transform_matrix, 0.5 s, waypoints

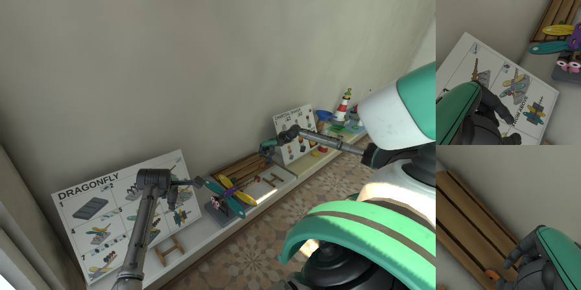R 562 -354 893, 1 1 -100, 97 23 1, 5, tips 15 32 124, 16 61 125, 6 44 74, -10 40 66, -21 39 60. L 486 230 992, 0 0 -100, -81 59 0, 6, tips 15 -32 124, 15 -62 126, 6 -44 74, -10 -40 66, -21 -39 60. Base. Camera 54 424 1498, 65 -56 -51, -63 -77 4
right matrix: -0.227 0.974 0.011 0.562 0.974 0.227 0.007 -0.354 0.004 0.012 -1.000 0.893; gripper: 0.005; thumb: 0.015 0.032 0.124; index: 0.016 0.061 0.125; middle: 0.006 0.044 0.074; ring: -0.010 0.040 0.066; little: -0.021 0.039 0.060
left matrix: -0.592 -0.806 -0.002 0.486 -0.806 0.592 0.003 0.230 -0.001 0.004 -1.000 0.992; gripper: 0.006; thumb: 0.015 -0.032 0.124; index: 0.015 -0.062 0.126; middle: 0.006 -0.044 0.074; ring: -0.010 -0.040 0.066; little: -0.021 -0.039 0.060
base: 0.000 0.000 0.000

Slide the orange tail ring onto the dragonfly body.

right matrix: -0.004 1.000 0.001 0.571 1.000 0.004 -0.007 -0.374 -0.007 0.001 -1.000 0.876; index: 0.015 0.061 0.125; ring: -0.010 0.041 0.065; little: -0.021 0.039 0.059
left matrix: -0.592 -0.806 -0.002 0.487 -0.806 0.592 0.003 0.230 -0.001 0.004 -1.000 0.992; gripper: 0.005; index: 0.015 -0.062 0.125; middle: 0.006 -0.043 0.074
